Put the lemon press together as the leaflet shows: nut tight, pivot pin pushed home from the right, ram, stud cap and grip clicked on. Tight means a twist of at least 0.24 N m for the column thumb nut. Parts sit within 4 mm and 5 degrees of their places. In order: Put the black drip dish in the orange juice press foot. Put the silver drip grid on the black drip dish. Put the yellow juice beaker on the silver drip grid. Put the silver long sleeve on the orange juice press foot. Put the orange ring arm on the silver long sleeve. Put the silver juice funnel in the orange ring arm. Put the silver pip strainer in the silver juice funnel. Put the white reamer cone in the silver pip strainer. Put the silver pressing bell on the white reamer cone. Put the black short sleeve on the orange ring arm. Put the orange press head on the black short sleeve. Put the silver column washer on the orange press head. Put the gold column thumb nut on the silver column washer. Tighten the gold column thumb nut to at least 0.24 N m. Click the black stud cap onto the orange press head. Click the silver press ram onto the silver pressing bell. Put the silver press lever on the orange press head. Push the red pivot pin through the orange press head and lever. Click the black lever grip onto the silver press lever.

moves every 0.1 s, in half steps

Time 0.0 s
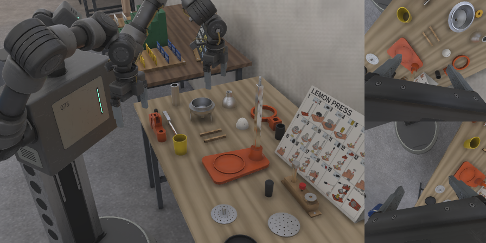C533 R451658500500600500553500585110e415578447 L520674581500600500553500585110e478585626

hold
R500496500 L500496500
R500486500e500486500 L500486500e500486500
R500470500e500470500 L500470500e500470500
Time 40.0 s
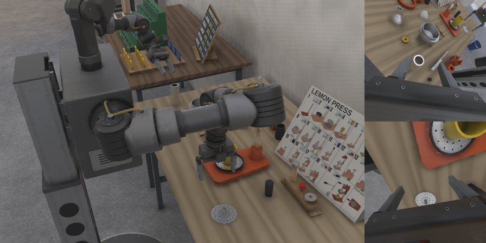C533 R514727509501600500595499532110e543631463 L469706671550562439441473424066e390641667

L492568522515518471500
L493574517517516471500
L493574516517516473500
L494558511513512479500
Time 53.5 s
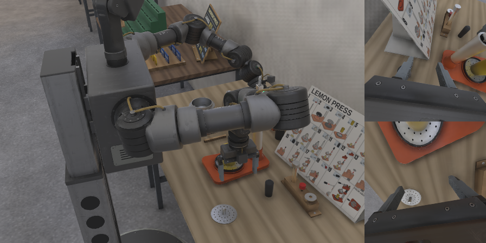C533 R532727506501600500597499524110e557631458 L575717574532568434409502458056e500644646

R504502489 L504506511502502502490
R505500473 L503508528504502501500
R511498445 L503514552507504503500
R517498424 L507522574511506504500
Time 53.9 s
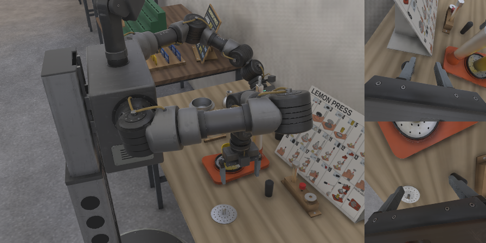C533 R534727500501600500597499524110e557631451 L576719580530570435408502460046e500643646

R522500415 L511530587513508506500
R522502417 L513532595513510506500
R515500436 L512532600513510506500
R509500458 L510530600513510506500
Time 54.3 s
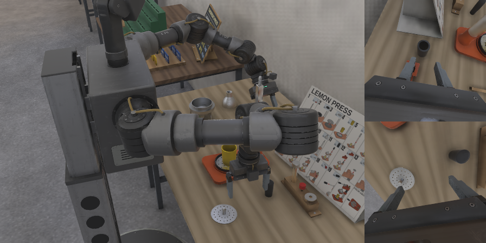C533 R538727484500600500597499524110e555631432 L579725599523577440406502466046e502643644

R505500481 L508528594513508506500
L509528584513508506500
L509520563511506504500
L505512540507504503500
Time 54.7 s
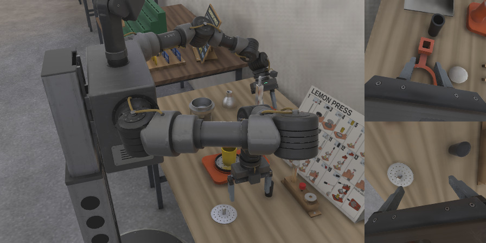C533 R539727481501600500597499524110e554632429 L580730617516582445404500472046e508645638

L501506518
hold
hold
hold
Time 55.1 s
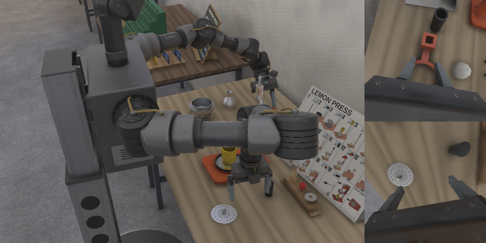C533 R539727481501600500597499524110e554632430 L581731619516583446404500472046e509646637

L501506494
L504516487
L504532479
L507542472
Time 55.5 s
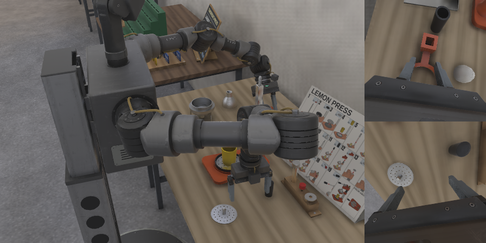C533 R539727481501600500597499524110e554632430 L581736616515583446404500472046e509648635

L507546470
L508538474
L505530481
L502520487
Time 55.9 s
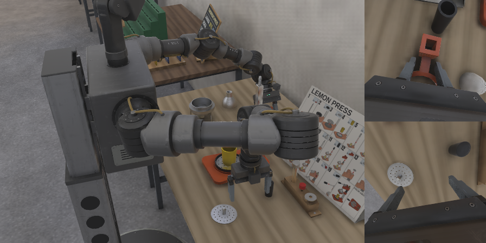C533 R539727481501600500597499524110e554632430 L583743611515583446404500473046e512655631

L501510494
hold
hold
L500498500500500502460
L500498500500500502460
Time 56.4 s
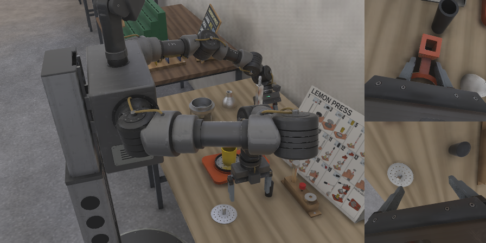C533 R539727481501600500597499524110e554632430 L583744611515583446404500472044e512656630

L500500500500500500460
L498500500500500500471
hold
L500500500
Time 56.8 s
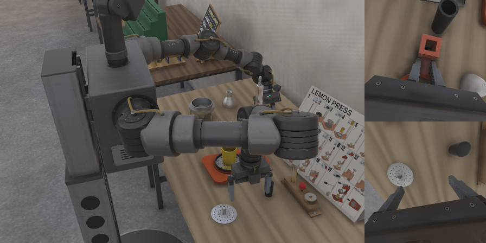C533 R539727481501600500597499524110e554632430 L583744611515583446404500472021e512656630

L500498500
L500490500
L500480500
L500462500
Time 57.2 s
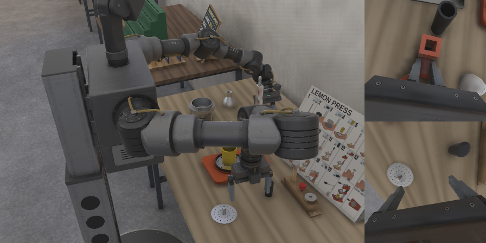C533 R539728481500600500597500524110e554632430 L583742611515583446404499472021e512654630

L500454500
L498464500
hold
hold
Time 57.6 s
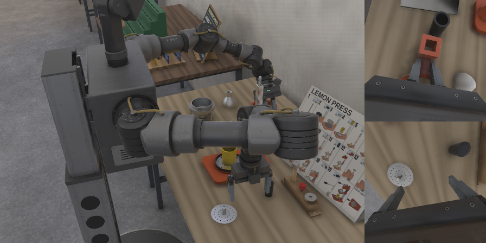C533 R539727481501600500597499524110e554632430 L583737611515583446404499472021e511649633

hold
L497484494502496500500
L494468487504490501500
L488440478507482505500
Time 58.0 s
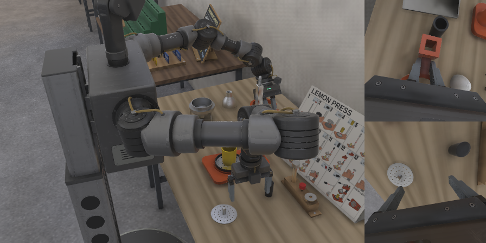C533 R539727481501600500597500524110e554632430 L582733609517584449405499467021e510646635

L480422467507476507500
L477406459507472507500
L474402458508470509500
L476400456508470509500
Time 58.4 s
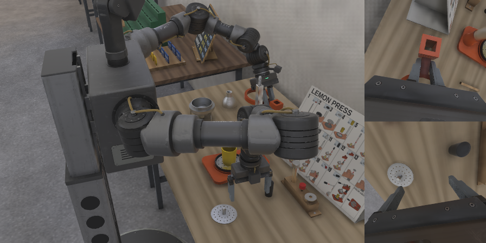C533 R539727481501600500597500524110e554632430 L577714601522588458415497448021e504631642

L476402456507468507500
L476402456507468505500
L476402457505468505500
L476400457505468503500
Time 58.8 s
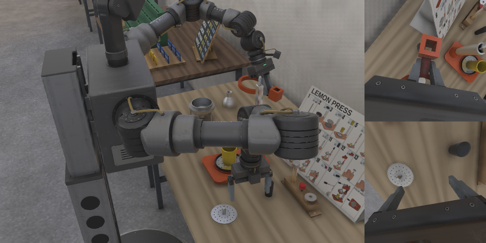C533 R539727481501600500597500524110e554632430 L572694592528591468430497429021e500618643

L476402456505468503500e490430479
L476402456504468501500e493426471
L478400455504468501500
L476400456504466501500
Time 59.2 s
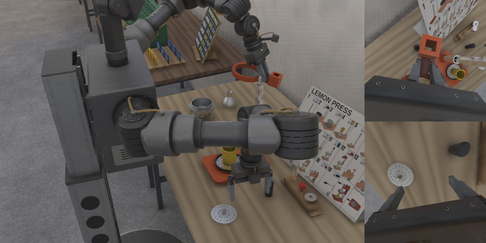C533 R539727481501600500597500524110e554632430 L568674583534592479449499414021e497603638

L476400456504466499500
L476402456504468497500
L476402456502468498500
L476400456502466498500e483426440
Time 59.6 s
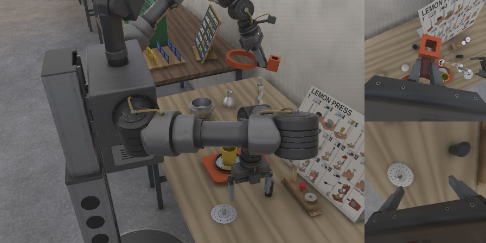C533 R539728481501600500597500524110e554632430 L563653574539591490471502404021e496589629

L476400456501466496500e473416430
L476408456501466494500e465416427
L474420454501468494500e462422423
L473448452501468492500e469438426
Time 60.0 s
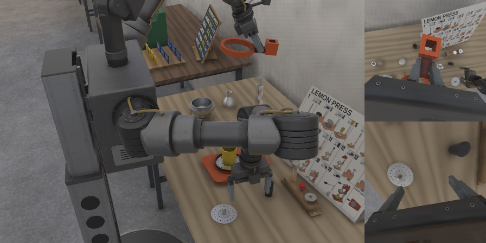C533 R539727481501600500597499524110e554632430 L558636564545589501496503400021e489572614

L473476450501468492500e484458432
L471514448500468490500e501478435
L470542446498470490500e503480426
L470562444498470490500e512490421
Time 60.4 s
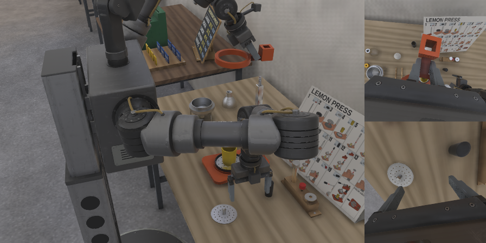C533 R539727481501600500597500524110e554632430 L552640553550586512519502402021e488566599

L471564448498472490500e523502421
L475552460499480492500e524508439
L484532476497488494500e513506461
L492514489498494498500
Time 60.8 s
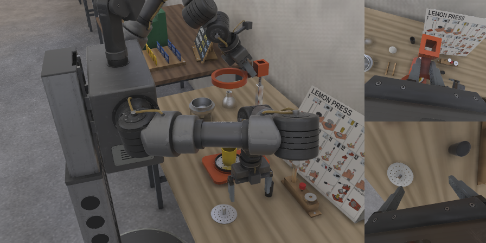C533 R539728481501600500597499524110e554631430 L548650546553583518532500405021e492566586

L496504499
L498498500
hold
hold
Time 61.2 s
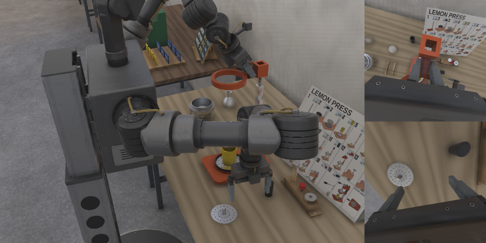C533 R539727481501600500597499524110e554632430 L548651546552583518532500405021e492566585

L498508500
L498522500
L498538500
L498544500500498500500
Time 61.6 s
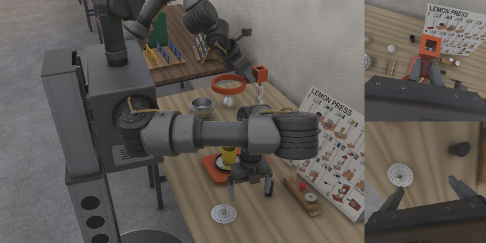C533 R539727481501600500597499524110e554632430 L547657546553583518532500405021e495569585

L498536500
L498520498
R498498500 L498510498
L498506500
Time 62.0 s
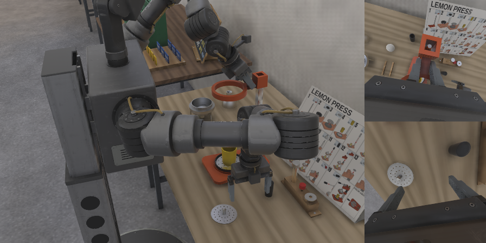C533 R539727481501600500597499524110e554631430 L548661546553583518533500406021e498571583

hold
hold
hold
L496516499
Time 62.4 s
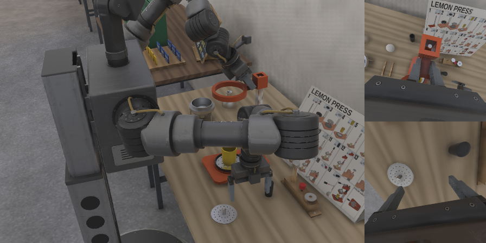C533 R539727481501600500597500524110e554631430 L548662546553583518533500405021e498572583

L496532499
L496562499
L496586499e543546476
L496600499e547556469
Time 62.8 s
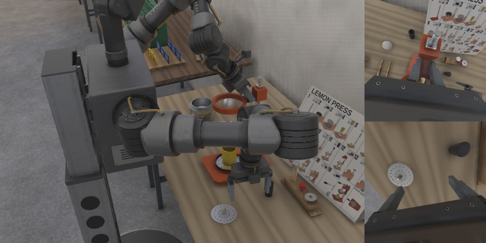C533 R539727481501600500597499524110e554631430 L548677546553583518533500405021e505578580

L496602499e549566469
L496604499e549574469
L496600499e545576470
L496568499e529554481
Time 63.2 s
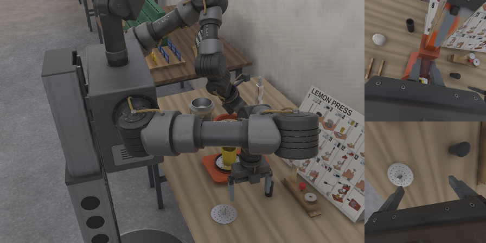C533 R539727481501600500597499524110e554631430 L548698546553583518533500405021e515593574

L496532499e513528492
L496512499e505512495
L496508499
hold
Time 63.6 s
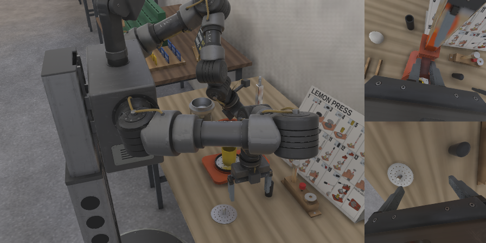C533 R539727481501600500597499524110e554631430 L548701546553583518533500406021e517598572

hold
hold
L496500499500500500514
hold
hold
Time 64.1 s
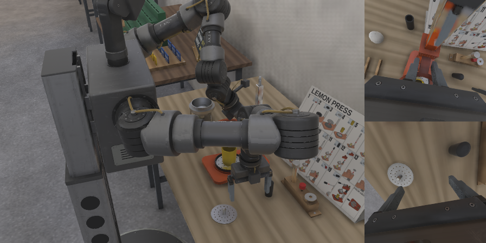C533 R539727481501600500597499524110e554631430 L547701546553583518533500405035e517598572

hold
L494490499
L481470493
L470454491
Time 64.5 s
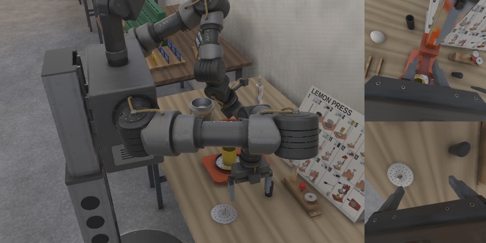C533 R539727481500600500597500524110e554631430 L546699545553583518533500406035e516595571

L468452489
L476464492
hold
hold
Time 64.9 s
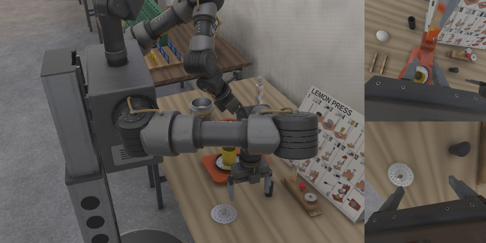C533 R538727481501600500597499524110e554631430 L541691544553583518533500406035e512589571

hold
L500500500
hold
R500494500e500488500 L500494500
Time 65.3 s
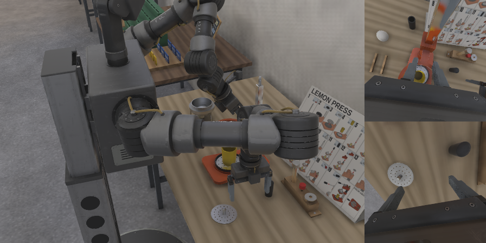C533 R539727481501600500597499524110e554631430 L541692544553583518533500406035e512589571

R500486500e500480502 L500486500e496484499
R500476500e500474502 L500476500e498472498
R498468500e500468502 L498466500e500466498
R498458500e500460500 L498458500e500458502
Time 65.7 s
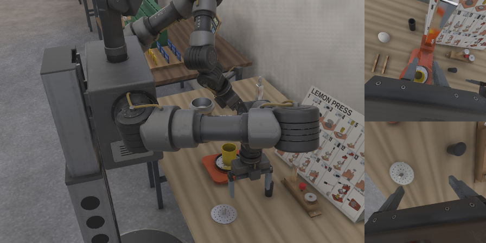C533 R539723481501600500597499524110e554626430 L541687544553583518533500406035e511584570

R500450500e500452500 L500450500e496452503
R500446500e498448498 L500446500e495448505
R500452500e500452500 L500450500e496454503
R500456500e500458500 L498458500e500458502
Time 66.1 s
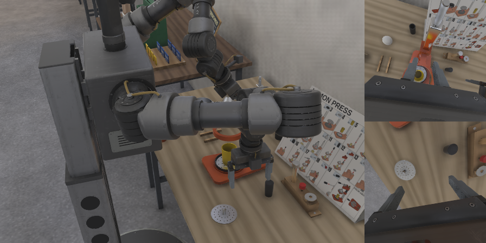C533 R539712481501600500597499524110e554616430 L541676544553583518533500405035e511574571

R500460502e500462502 L500462500e502460500
R500460500e500460502 L500460500e502460500
R500458500e500458500 L500458500e500458500
R500458500e500458500 L500458500e500458500
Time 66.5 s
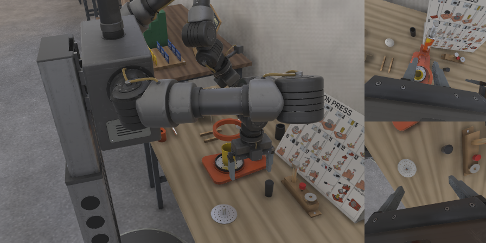C533 R539703481501600500597499524110e554607430 L541668544553583518533500406035e511565571

R498456500e500458500 L500456500e500456500
R498458500e500458502 L500458500e500456500
R500460500e500460500 L500460500e500460500
R500462500e500462500 L500462500e500460500
